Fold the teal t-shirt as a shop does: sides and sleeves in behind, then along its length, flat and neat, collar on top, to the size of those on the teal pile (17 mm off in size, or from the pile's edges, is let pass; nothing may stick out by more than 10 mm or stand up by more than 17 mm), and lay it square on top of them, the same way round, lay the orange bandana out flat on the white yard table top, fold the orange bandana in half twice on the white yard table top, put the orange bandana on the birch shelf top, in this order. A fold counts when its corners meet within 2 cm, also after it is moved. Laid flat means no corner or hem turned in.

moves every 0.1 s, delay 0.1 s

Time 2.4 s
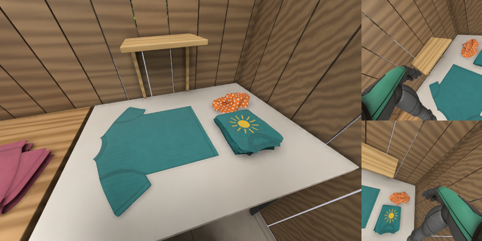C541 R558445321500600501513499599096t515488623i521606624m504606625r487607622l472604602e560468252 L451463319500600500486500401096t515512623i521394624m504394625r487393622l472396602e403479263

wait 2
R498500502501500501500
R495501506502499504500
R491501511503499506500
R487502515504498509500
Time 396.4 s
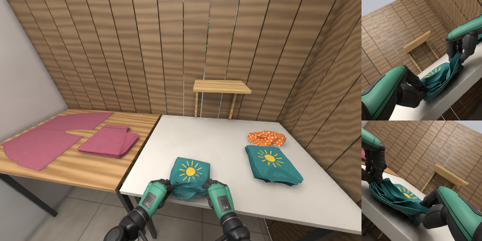C532 R524620317484573566488432572002t517537625i523555627m503553627r487550622l472551610e608581229 L486620315535573558466568435000t512457622i518445627m505452623r487450622l472449610e400588213

R499501499494500499500t497486500i498514499m501515499r500517500l500518500 L499502500495500503500t502521503i504491499m500479503r500482500l501485500
R499500498494499499500t498484500i499513498m501513499l501510499 L500501499494500503500t501520502i502486499m500482501r501489499l501492499
R499501497493499499500t499493500i500505499m500505500r501504499l501506499 L500501498494501503500t500507500i501493500m500492500l502496499
R500502496492498498500t500499500m500501500 L500502497493501503500i500497500m500499500l501497499
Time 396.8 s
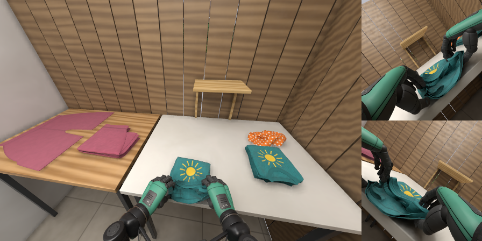C532 R524621316485579560487439578032t515523624i521570625m504570625r487569622l472570610e609580230 L486621315532579552464561430032t515477625i521431625m504430625r487431622l472431610e394585222

R499501494492498499500m500498500r500501500 L499502496492502504500t500498500
R499501492492498499500i500499500 L499502495492502504500
R498501491492498499500m500499500 L499502495492502504500
R498501491492498499500 L499501494493502504500
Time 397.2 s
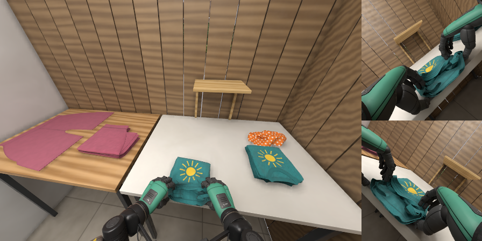C532 R524621313485585550484448584031t515524624i521570625m504569625r487570622l472572609e610578231 L485622313529585543459552425031t515476624i521430625m504431625r487430621l473428609e389580230

R499501490493499499500e504493504 L498500493494502503500
R499500489494499499500 L498501492495501502500
R498500488496498499500 L499501492496501502500
R497500488 L499500492
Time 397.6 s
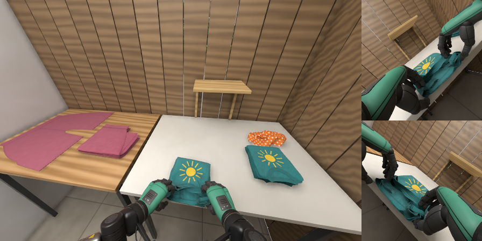C532 R523622308486590542482456588031t515524624i521570625m504569625r487570622l472572609e612576232 L485623309527590535456544422030t515476624i521430625m504431625r487430621l473428609e386577234

R498500488498499500500 L499500492499501501500
R498501487498499500500 L499500492499502501500
R498501485498499499500 L499500491498502501500
R498500485498499499500 L499500491
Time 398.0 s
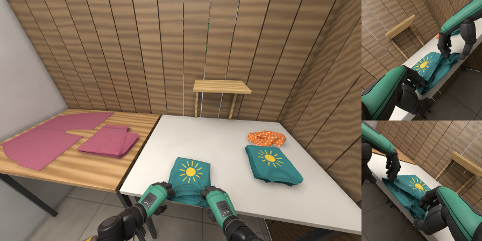C532 R522623303485591539480459589031t515524624i521570625m504569625r487570622l472572609e613575231 L484623306526591533453542422030t515476624i521430625m504431625r487430621l473428609e385575235

R497499485 L498500490499501500500
R497500486499499500500 L498500491499501500500e495493501
R498500489499499500500 L499500493499501501500
R499500493 L500500496
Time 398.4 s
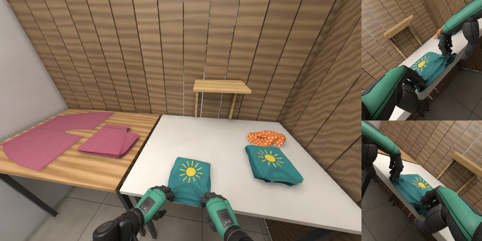C532 R521623297485592537479460589030t515524624i521570625m504569625r487570622l472572609e613575229 L484623302526592531452540422030t515476624i521430625m504431625r487430621l473428609e383572234

R500500496 L500499498
R500500498
hold
L500500500
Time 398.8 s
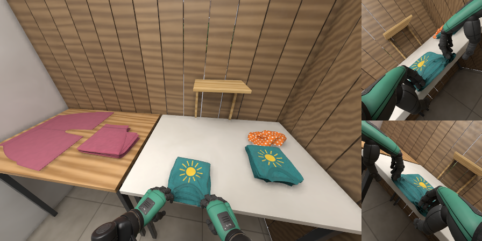C532 R521622296485592537478461589030t515524624i521570625m504569625r487570622l472572609e613575228 L484623301525592531452539422030t515476624i521430625m504431625r487430621l473428609e382572234

hold
R500497500e498500494 L500497500e502500494
R500489500e493502479 L500489500e506500483
R500480500e488501466 L500480500e510497474
R500475500e484498462 L501476499e512494472
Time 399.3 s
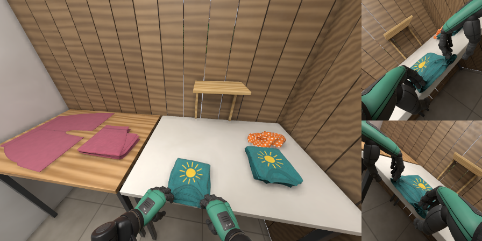C532 R521622296485592536478461589030t515524624i521570625m504569625r487570622l472572609e613577225 L484622302525592530452539422030t515476624i521430625m504431625r487430621l473428609e383574232

R500476500e481496463 L500477499e514492473
R500483500e479497464 L500483499e515493474
R501493500e478504466 L500492500e514500477
Re484507477 Le510504486
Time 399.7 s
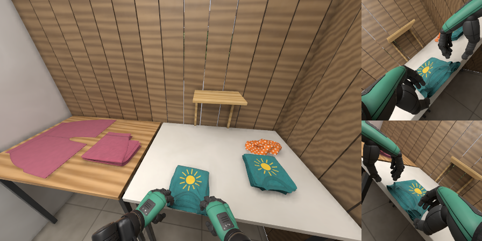C530 R521624300485592536478461589030t515524624i521570625m504569625r487570622l472572609e606587214 L484624306525592531452539422030t515476624i521430625m504431625r487430621l473428609e389582226

hold
hold
hold
hold
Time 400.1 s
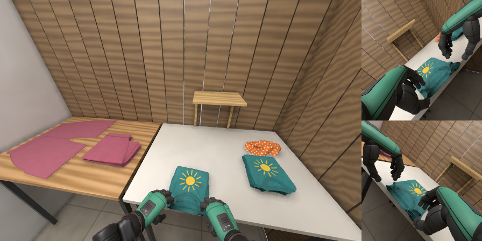C530 R522624300485592536478461589030t515524624i521570625m504569625r487570622l472572609e602589208 L484625306525592530452539422030t515476624i521430625m504431625r487430621l473428609e392583222

R502499502499499500500 L499499503499501501500
R504499506497498499500 L498499507498502502500
R507499511496496498500 L497499512496504503500
R508499514494495497500 L496499516495505504500
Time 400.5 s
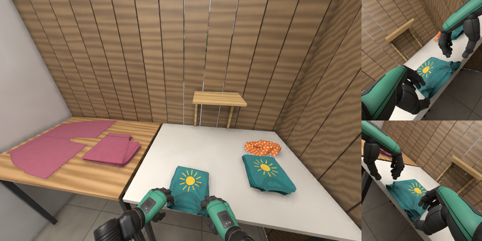C530 R523624301485593534476463590030t515524624i521570625m504569625r487570622l472572609e603588210 L484624308524593528450537422030t515476624i521430625m504431625r487430621l473428609e391583225

R509499516493494497500 L495499519494506505500
R510498517493494497500 L495498519494506505500
R510498517493494497500 L495498519494506505500
R510499516493494497500 L495498518494506505500
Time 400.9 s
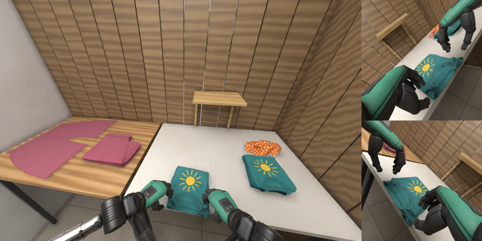C530 R527624307487596524467473591030t515524624i521570625m504569625r487570622l472572609e607585219 L482624314520596519441527424030t515476624i521430625m504431625r487430621l473428609e387579239

R510499515493494497500 L495499518494506505500
R510499515493494497500 L495498518495505505500
R508498512494496497500 L496498514496504504500
R505499509496497498500 L498498510497503503500
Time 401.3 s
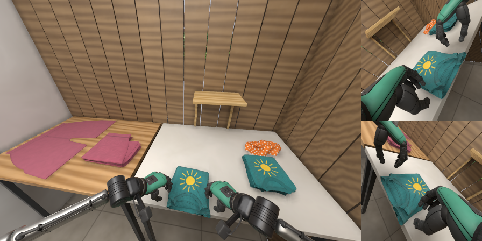C530 R531624313490599514459483590030t515524624i521570625m504569625r487570622l472572609e610581228 L480624321514599510434517427030t515476624i521430625m504431625r487430621l473428609e386575250

R502499504
hold
L500500500
hold
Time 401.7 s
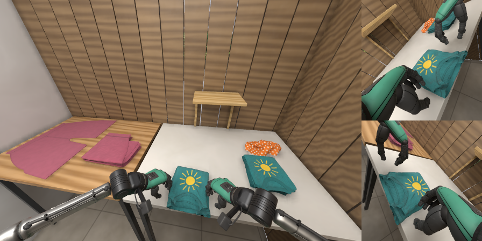C530 R532624315491599511457486589030t515524624i521570625m504569625r487570622l472572609e610580231 L480624323512599508432514428030t515476624i521430625m504431625r487430621l473428609e387575253

hold
R497501499t500502500r500498500l500498500 L503501500t500498500r500502500l500502500
R494503499501501500500t501508498i500496499m500498499 L506503499t500492498i500504499m500502499
R490506498502502500500t500502500i500499500m500499500 L509505499502499499500t500498500i500501500m500501500
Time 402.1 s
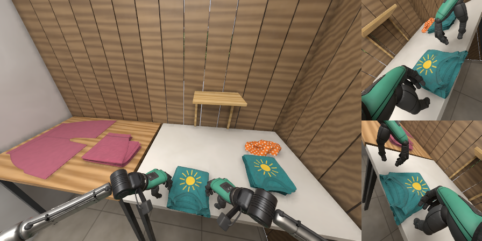C530 R531624315491599511457486589029t515525624i521570625m504569625r487569622l472571609e610580231 L480624323512599508432514428029t515475624i521431625m504431625r488431621l473429609e387575253

R488508498503503500500t501508498i500496499m500498499 L511507500503498499500t500493498i500504499m500502499
R487510497503504500500t500498501i500500501m500499501 L512510499503498499500t500503501i500500501m500501501
R488510498503504501500t500502500i500499500m500499500 L512511499503498499500t500498500i500501500m500501500
R491511498503504501500t500507499i500496500m500498500 L509511499503498498500t501493499i500503500m500502500
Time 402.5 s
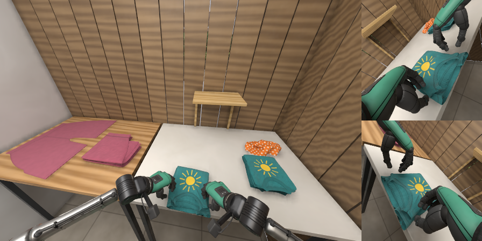C530 R526627314491598515462483591022t516530623i521567625m504567625r487568622l472570609e606585230 L485627323513598511434517427023t515471624i521433625m504432625r488432621l472430609e391580252

R495511499503504500500t500497501i500501500m499500500 L505511499503498498500t500502500i500499500m499500500
R497511499504505500500m500501500 L502511499503498498500i500499500m500500501
R498511499504505500500i500503500 L501511500503497499500t499507501m500499500
R499511499503504500500 L501511500503497499500
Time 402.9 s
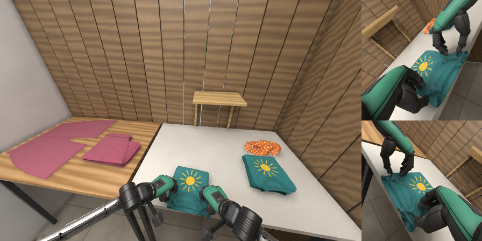C530 R524632314492598520467478592024t515528624i521567625m504567625r487568622l472570609e602589227 L487632323516598516437522426024t515472624i521433625m504433625r488432621l472430609e394584249

R500510500503503500500 L501510499503498499500
R500509500502503500500 L500508499502499499500
R500506500502502500500 L499506500501499499500
hold
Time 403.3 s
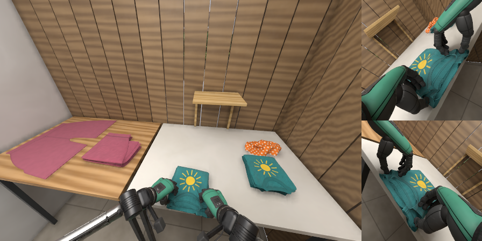C530 R524636314493597524471475592026t515527625i521568625m504568625r487568622l472570609e599592223 L487636323516597519439525425026t515474624i521433625m504433625r488432621l472430609e395587246

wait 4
Rt499499499
Rt499503499m500499500r500498500l500498500 Lt500499500m500501500r500501500l500501500
R500500501t500505500i500496500m500496500r500495500l500495500 L501500501t500496500i500504500m500504500r500504500l500505500
R499500502499500500500t500503500r500495500l500495500 L502500502499500501500
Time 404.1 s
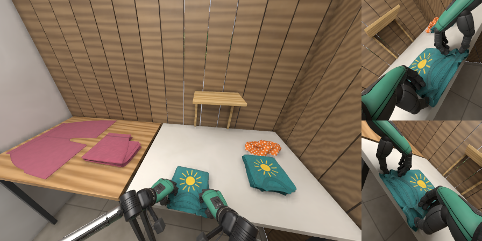C530 R524636314493597525472474592025t515528624i521567625m504567625r487567622l472569609e599592223 L487636323517597520439526425025t515473624i521433625m504433625r488433621l472431609e395587245

R499500503498500500500t500503500m500496500r500495500l500495500 L502500502t500496500i500504500m500504500r500504500l500505500
R499500504498500500500t500504500i500496500m500496500r500494500l500495500 L502500502499500501500t500497500i500504500m500504500r500504500l500505500
R499499504498500500500m500495500r500494500l500495500 L502500502499500501500t500497500i500504500m500504500r500504500l500505500
R498499503498500499500t500504500i500496500m500495500r500494500l500495500 L502500503498500502500t500497500i500504500m500504500r500505500l500505500
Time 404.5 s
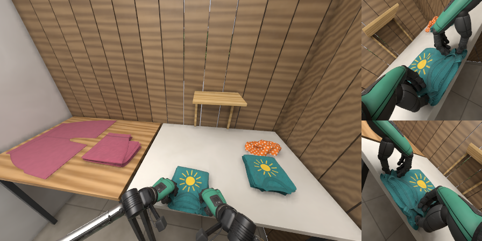C530 R524636315493597523472476593015t515532624i521562625m504562625r487560622l472562609e598592224 L488636324515597518439524424016t515469624i521438625m504438625r488438621l472438609e396588246

R499499502498500499500t500504500i500496500m500495500r500494500l501495500 L502500503t500496500i500504500m500505500r500505500l500505500
R499500503t500504500i500496500m500495500r500494500l501495500 L502500502498500501500t500496500i500505500m500505500r500505500l500505500
R499500502499500500500t500505500i500496500m500495500r500494500l500495500 L501500501499500501500t500496500i500505500m500505500r500505500l500505500
Rt500506500i500495500m500494500r500494500l500495500 Lt500495500i500505500m500505500r500505500l500505500
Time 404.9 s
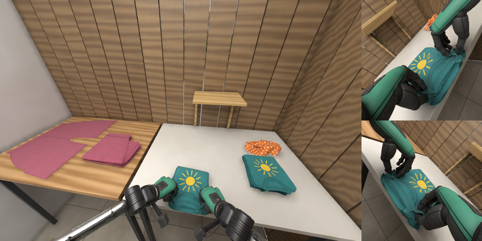C530 R523636316494598520471479593008t515534625i521558625m504557626r487552622l473556609e597593226 L488636325514598516439521424007t515465624i521443626m504443625r487444621l472444609e398588248

Rt500507499i500495500m500494499l500495500 Lt500495500i500506500m500505500r500505500l500505500
Rt500507499i500495500m500493499l500495500 Lt500494500i500506500m500506500r500505500l501505500
Rt500507499i500494499m500493499 Lt500493499i500508498m500507499r500505500
Ri500493499 Lt500491499m500508498
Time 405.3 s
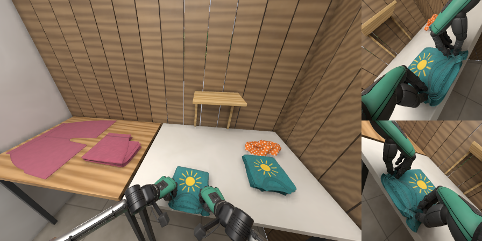C530 R523636316494598520471479594001t515538625i521555626m504552626r487547622l472550609e597593227 L488636325513598516438521424002t515464626i521448626m504446627r487450622l472450609e398588249

Rt500503499i500493498 Lt501483495i499510497m501507497
Rt500509497i499495498 Lt503468486i497517492m501510494
Rt502525491i498488495m501491496 Lt506456476i496524488m502514492
Rt504538482i498482491m501488493 Lt506457476
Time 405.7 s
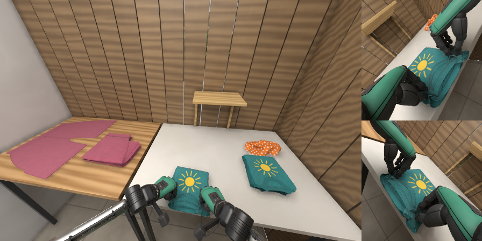C530 R523636316494598520471479594000t515537626i521552626m504551627r487547622l472549609e597593227 L488636325513598516438521424000t515462625i523449626m503448626r487453622l473451609e398588249

Rt506543477i498477489m502486492
hold
R501498500t506542477 L499499500i496525487
R501494501499500500500 L499495501499500500500
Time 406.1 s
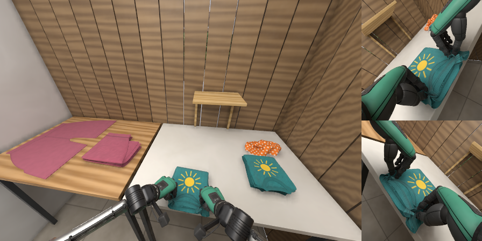C530 R523636316494598520471479593000t515540625i521554626m501550627r487547622l472549609e597593227 L488636325513598516438521424000t514461625i522449626m501450626r487453622l473451609e398588249

R500489502498500500500 L499490502498500501500
R500484503498499500500i497475488 L500485503498500501500
R500482504498499500500 L500482503498500501500
R501481504497499500500 L500481503498500501500
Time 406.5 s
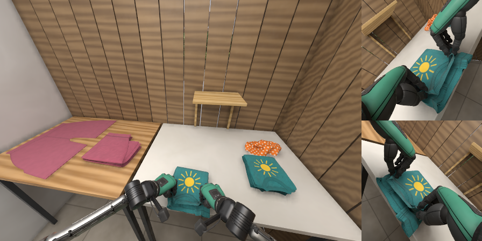C530 R523631317494598518471481594000t515541625i522554627m502549626r487547622l472549609e598592229 L488632325513598514438519424000t514461625i522448626m501450626r487453622l473451609e397587251

R501481505 L500482504498500501500
R501482506497499499500i496475488 L501482506498500501500
R501484506e502495514 L501484506498500501500
R500486505498499500500 L501486505498500501500
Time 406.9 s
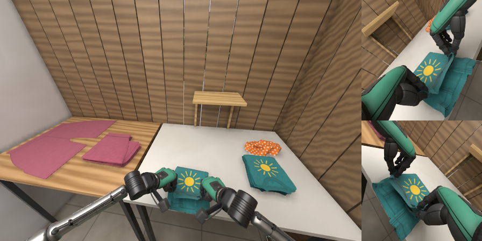C530 R524624319494599514470485594000t515542625i522554627m502548626r487547622l472549609e599590233 L488624327511599511438516423000t514461625i522448626m501450626r487453622l473451609e397586254

R501491503 L500492503
L500496502
R500499500
hold
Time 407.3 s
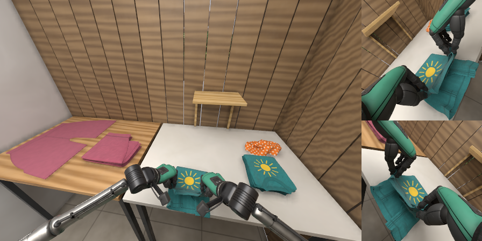C530 R524621320494599513469486594000t515542625i522554627m502548626r487547622l472549609e599589236 L488621328510599510438514423000t514461625i522448626m501450626r487453622l473451609e398585257

hold
R501494504499500500500 L500494503499500501500
R501487508498500500500 L501487507498500501500
R502479513497500499500 L502480513498500501500
R503475517497500499500 L503477517497500502500
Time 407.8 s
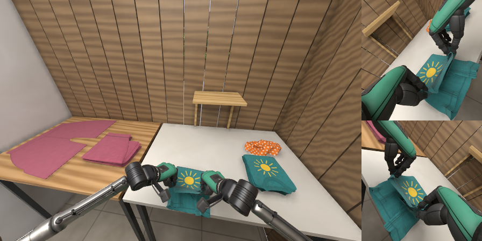C530 R524619321494599512469487594000t515542625i522554627m502548626r487547622l472549609e599589238 L488619329510599509438513423000t514461625i522448626m501450626r487453622l473451609e399585259

R504474520496499499500 L504476521497500502500
R504476522496499499500 L504477522496500502500
R505479524496499499500 L504479523497500502500
R505481526496500499500 L504480524497500503500
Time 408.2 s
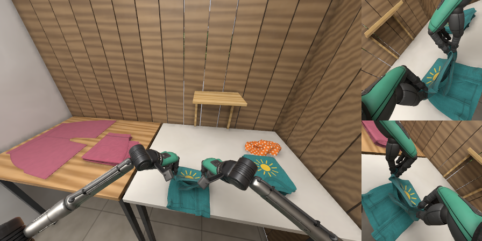C530 R525609328495600506468492595000t515542625i522554627m502548626r487547622l472549609e597586247 L490610337507600504437508422000t514461625i522448626m501450626r487453622l473451609e403584268

R505483528496500499500 L505483526497500502500
R505485529497499499500 L505485527497500502500
R504489525497499499500 L504489524497500502500
R503492519 L503492518
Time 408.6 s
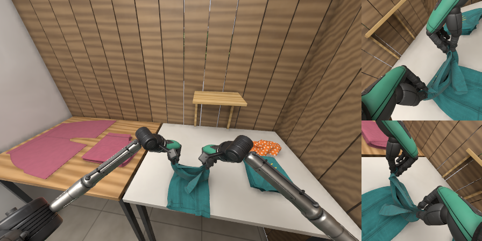C530 R527602339496600501468498595000t515542625i522554627m502548626r487547622l472549609e593582258 L491603347504600499437502422000t514461625i522448626m501450626r487453622l473451609e411582278

R502496510499500500500 L502496509
L501498503
hold
hold
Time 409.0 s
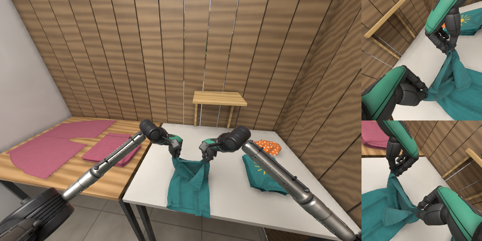C530 R528600344497600498467500594000t515542625i522554627m502548626r487547622l472549609e590580262 L492601351503600498437500422000t514461625i522448626m501450626r487453622l473451609e414580282

hold
B502500500
B507500500
B516500500
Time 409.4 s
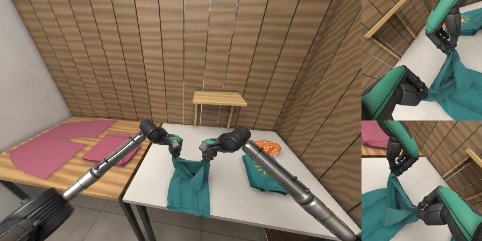C530 R528600344497600499467500595000t515542625i522554627m502548626r487547622l472549609e591580262 L492601352503600498437500422000t514461625i522448626m501450626r487453622l473451609e414580282

B525500500
B532500500
B536500500
B537500500
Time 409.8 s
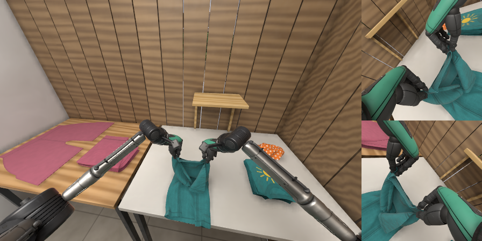C530 R528600344497600499467500595000t515542625i522554627m502548626r487547622l472549609e590580260 L492601352503600498437500422000t514461625i522448626m501450626r487453622l473451609e414580280

B535500500
B531500500
B525500500
B517500500
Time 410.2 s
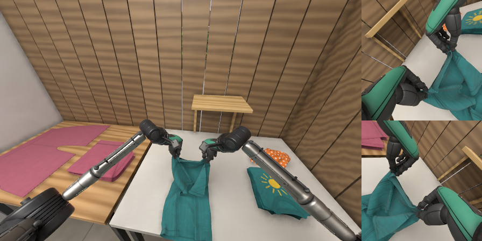C530 R528600344497600499467500595000t515542625i522554627m502548626r487547622l472549609e590580260 L492601351503600498437500422000t514461625i522448626m501450626r487453622l473451609e414580280

B508500500
hold
hold
hold
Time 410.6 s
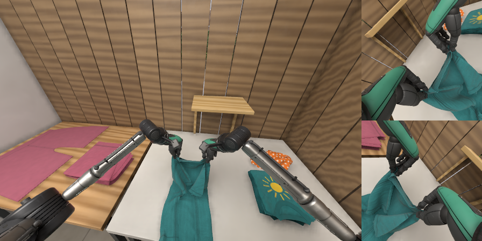C530 R528600344497600499467500595000t515542625i522554627m502548626r487547622l472549609e591580261 L492601351503600498437500422000t514461625i522448626m501450626r487453622l473451609e414580282

hold
hold
hold
hold
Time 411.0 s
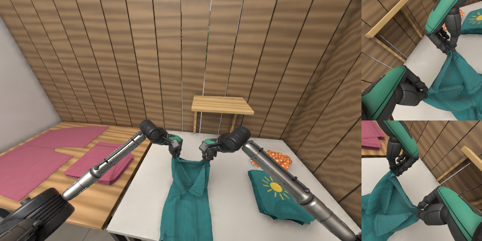C530 R528600344497600499467500595000t515542625i522554627m502548626r487547622l472549609e591580261 L492601351503600498437500422000t514461625i522448626m501450626r487453622l473451609e414580281

hold
hold
R500500501 L500500501
R501502504499500500500 L501502504499500500500
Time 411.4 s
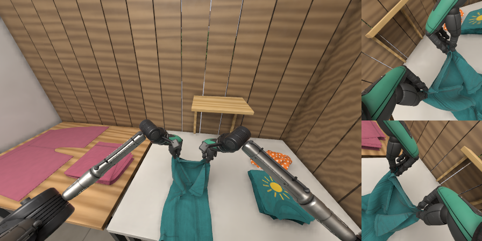C530 R528600344497600499467500595000t515542625i522554627m502548626r487547622l472549609e591580262 L492601352503600498437500422000t514461625i522448626m501450626r487453622l473451609e414580282

R502505508 L502505508498500501500
R503510514497500500500 L503509513498500501500
R504513519496500500500 L504513518497499502500
R504515522496500500500 L505515521496499502500
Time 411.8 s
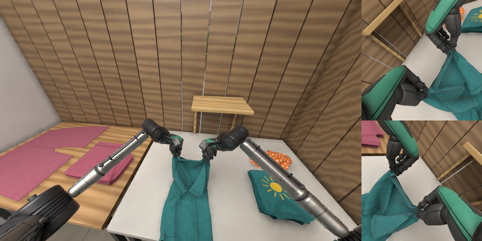C530 R529603348497600496467503595000t515542625i522554627m502548626r487547622l472549609e589580263 L493604355502600495437498422000t514461625i522448626m501450626r487453622l473451609e417580284

R504516522497500500500 L504515521496499502500
R504517521496499500500 L504516520497500501500
R504517520496499500500 L503517519497500501500
R504518519496500500500 L503518519496499501500
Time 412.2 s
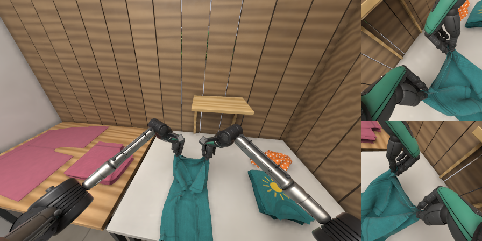C530 R531609357496599489467509594000t515542625i522554627m502548626r487547622l472549609e584578268 L495610363500599489438492422000t514461625i522448626m501450626r487453622l473451609e424579288

R504519519496501500500 L503518519496499501500
R504520520496501500500 L503519519496499501500
R504520520496500501500 L503519518496499501500
R503520518497500501500 L502520517496498501500
